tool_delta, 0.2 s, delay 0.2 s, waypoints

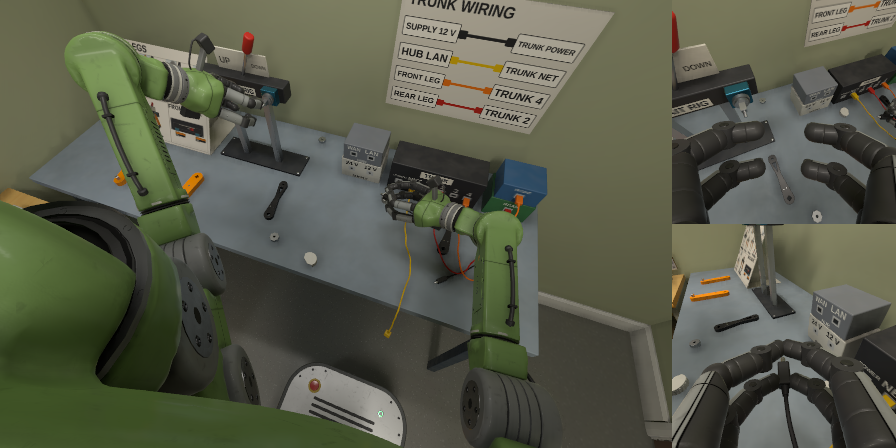R 139 576 454, -67 36 65, 70 0 72, 0, tips 18 -5 145, 18 5 145, -18 11 146, -18 -11 146. L -186 386 545, 53 64 56, 73 0 -68, 32, tips 18 24 130, 18 -24 131, -18 -24 131, -18 23 131. Base. Camera 1491, 0 84 54, 100 0 0

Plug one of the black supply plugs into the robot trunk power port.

R500500499500500500501t500525483i500463472m500459472r500541472 L500501500500500500501t500500500i500500500m500500500r500500500 B498516499
